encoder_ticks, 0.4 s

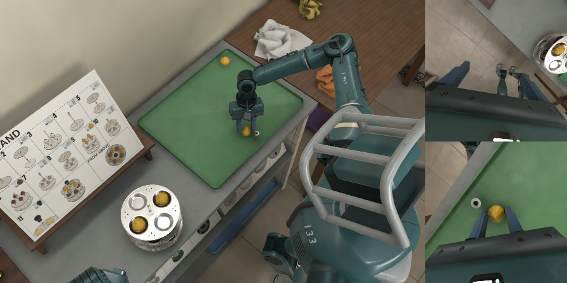R joints 96 80 -124 99 102 -65 -105, 357 -411 27, -11 22 -97, 88 48 1, 39. L joints 112 52 -97 86 103 -101 35, 495 308 303, 0 0 -100, 0 -100 0, 110. Torso joints 398. Base. Camera 232 401 1292, 15 -49 -86, -96 -28 -1
3141,2953,640,3179,3207,1313,849,39,3322,2637,945,3031,3219,896,2447,110,398,0,0,2048

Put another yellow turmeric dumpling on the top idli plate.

3140,2953,641,3179,3206,1312,850,33,3322,2637,945,3031,3220,896,2447,110,398,0,0,2048
